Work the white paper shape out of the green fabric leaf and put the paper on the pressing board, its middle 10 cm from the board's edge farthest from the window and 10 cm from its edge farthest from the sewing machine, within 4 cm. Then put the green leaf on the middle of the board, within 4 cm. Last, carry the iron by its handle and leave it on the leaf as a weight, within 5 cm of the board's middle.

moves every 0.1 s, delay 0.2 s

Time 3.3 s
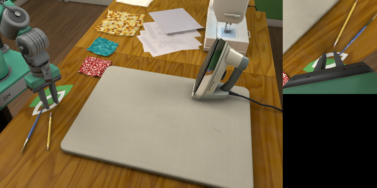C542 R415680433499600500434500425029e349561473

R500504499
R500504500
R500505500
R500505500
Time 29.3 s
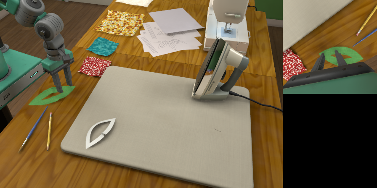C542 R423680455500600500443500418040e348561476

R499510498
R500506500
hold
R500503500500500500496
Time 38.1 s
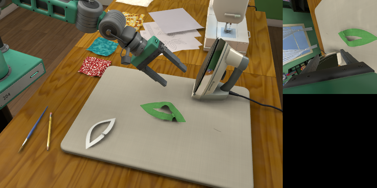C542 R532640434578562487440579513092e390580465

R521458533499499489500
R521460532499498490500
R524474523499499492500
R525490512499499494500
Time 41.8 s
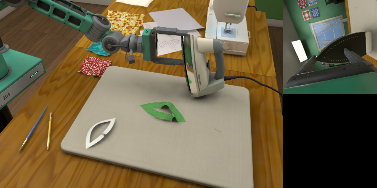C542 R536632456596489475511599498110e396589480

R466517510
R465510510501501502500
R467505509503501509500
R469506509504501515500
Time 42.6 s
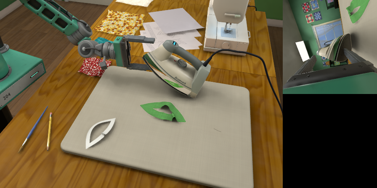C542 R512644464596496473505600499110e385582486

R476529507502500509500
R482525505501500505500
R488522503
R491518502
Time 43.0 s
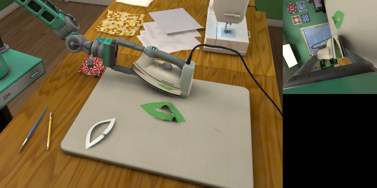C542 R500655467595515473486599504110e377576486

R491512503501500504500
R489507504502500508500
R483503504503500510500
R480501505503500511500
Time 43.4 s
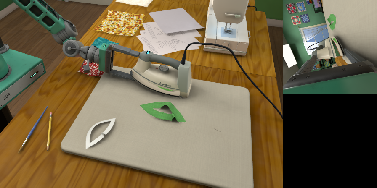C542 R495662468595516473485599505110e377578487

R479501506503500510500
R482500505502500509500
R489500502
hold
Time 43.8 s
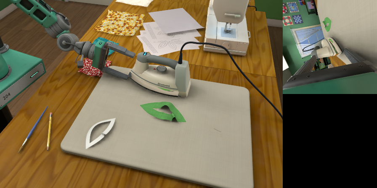C542 R489663470592528474473596508109e370573486

R500501500
hold
hold
hold
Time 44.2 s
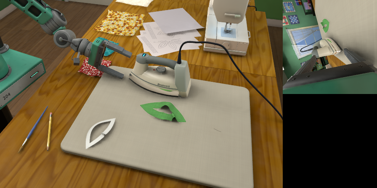C542 R486663471591532474469595509109e366571485

R500495500497498502500
R500489500494496504500
R500482500490493506500
R500479501487491507500
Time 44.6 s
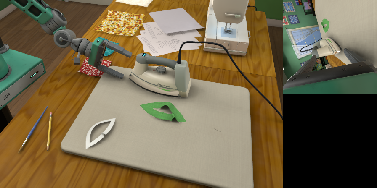C542 R486662471591533475467594506109e364569485

R500476501485490508500
R500475501485490509460
R501477500485490509460
R503480500485489509460
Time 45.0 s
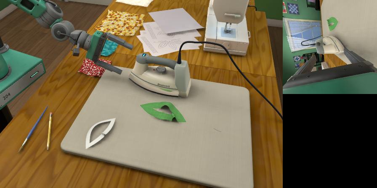C542 R486653471590538479459590485109e355565481

R504483499485489509500
R505484499485490509464
R505485499485490508500
R505486499485490509500
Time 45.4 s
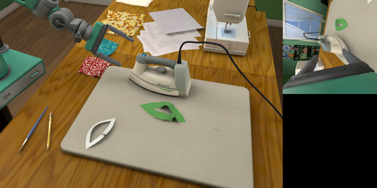C542 R487646471588544483453580463092e351563480

R505486499485489509500
R506485498484489509500
R505486498484490508500
R506486498485490508500
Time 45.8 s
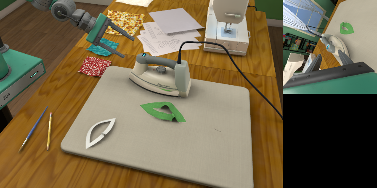C542 R489640471584552485451564441065e349562480

R510489497485490509500
R516492495485490509500
R525500493485490509500
R534504490485490508500
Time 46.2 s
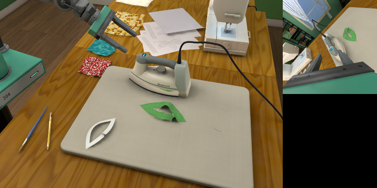C542 R492634470579559485455540420065e353561480

R539507488485490508500
R539508488485490508500
R534506490486491507500
R527505491489493505500
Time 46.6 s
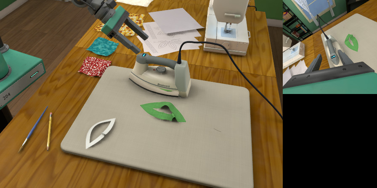C542 R506636466574565483464517408065e369566479

R518503494493495503500
R511501496496497502500
R505500499498499501500
hold
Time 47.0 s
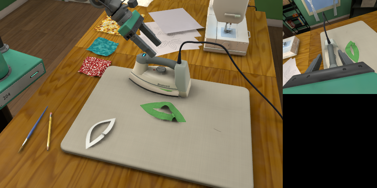C542 R516638462570568481472502404065e378570479

hold
hold
R504508498500501500500
R510518496
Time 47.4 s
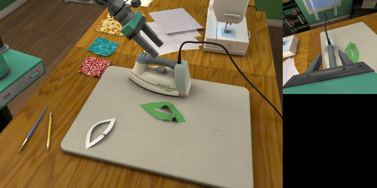C542 R517638462570569480473501404065e379570479

R515528494499502500500
R518530493499502499500
R519527494
R518521494500501499500
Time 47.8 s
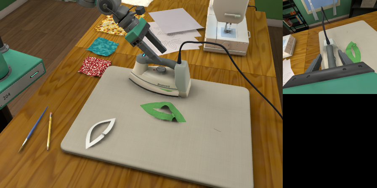C542 R521646460570569478471500404065e383573479

R514515495
R509509497
R505504499
R502501500
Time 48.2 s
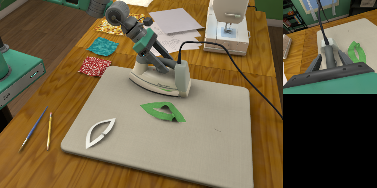C542 R527654458570568477469500405065e391579479

hold
R500500500500500500460
R500500500500500500460
R500500500500500500460
hold
R500500500500500500460
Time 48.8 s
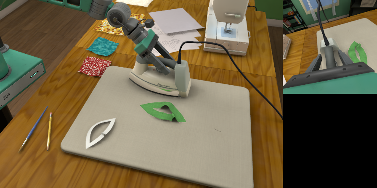C542 R528654458570568477469500405065e392581479

R500500500500500500460
R500500500500500500460
R500500500500500500464
hold
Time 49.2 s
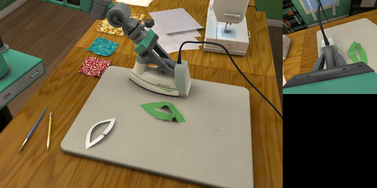C542 R528655458570568477469500405031e392581479

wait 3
R499494500
R499487500
R500476500
R501466498
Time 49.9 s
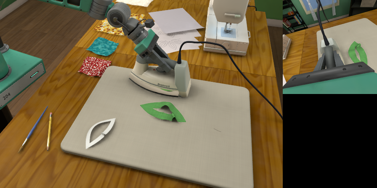C542 R528654458570568478469500405029e392580479

R501463489500501498500
R500467478500502499500
R502476464499503498500
R503488456499503498500
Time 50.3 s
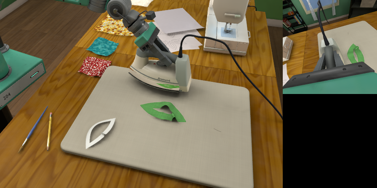C542 R528646457569569478469500405029e391579478

R503496452500503499500
R503496451500503500500
R502494451500503499500
R502497452499503499500
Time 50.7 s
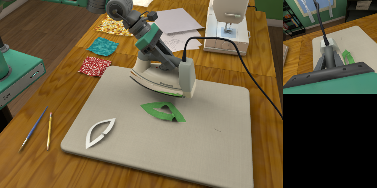C542 R530641438568569475465500406029e393581471

R502502455499503499500
R502509462500503499500
R501519477
R500525490
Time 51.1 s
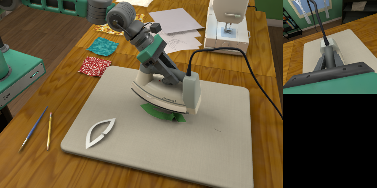C542 R531642419567568472462499408029e397586463

R498524500
R498519502
R498510501
R497506502
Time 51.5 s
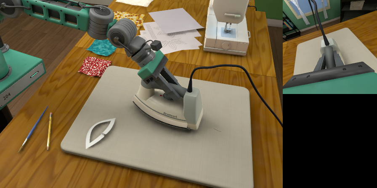C542 R532653415568568471461500408029e398589462

hold
R498503501
hold
hold
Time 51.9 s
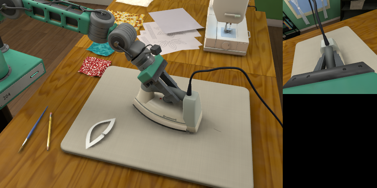C542 R532654415568568471461500408029e399590462

R499497500
hold
hold
hold
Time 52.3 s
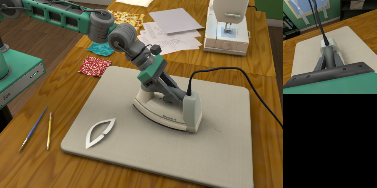C542 R532654415568568471461500408029e399590462

hold
hold
hold
hold
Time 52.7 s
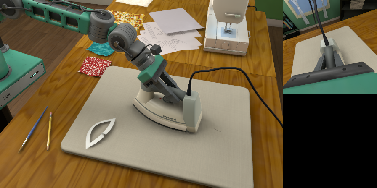C542 R532654415568568471461500408029e399590462

R499499500500500500531
hold
hold
hold
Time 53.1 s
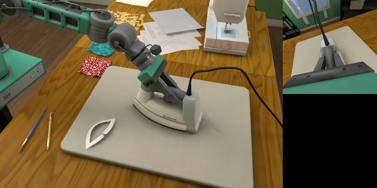C542 R532654415568568471461500408029e399590462

R499500500
hold
hold
hold
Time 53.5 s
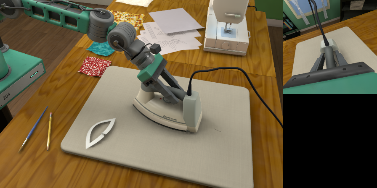C542 R532654415568568471461500408053e399590462

hold
R498497501
R494491503
R489482505
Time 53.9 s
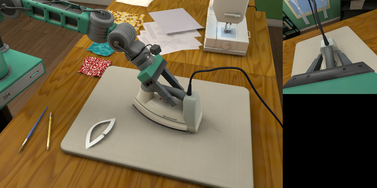C542 R532654415568568471461500408060e398589462

R485475507
R480466508
R476460510
R475458510
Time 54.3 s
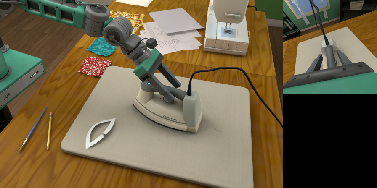C542 R528648417568568471461500408060e394584463

R478460510
R482467508
R487474506
R492484504
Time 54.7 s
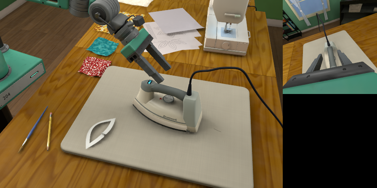C542 R518630421568567471461500408060e382573467

hold
R499500500
hold
hold
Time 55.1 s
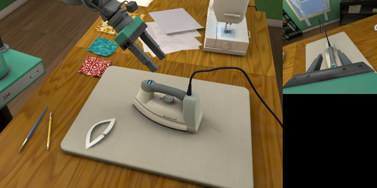C542 R515625422568568471461500408060e380571468

hold
hold
hold
hold
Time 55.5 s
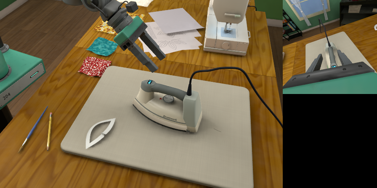C542 R515625422568568471461500408060e380571468

hold
hold
hold
hold
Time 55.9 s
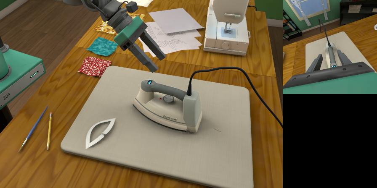C542 R515625422568568471461500408060e380571468

done
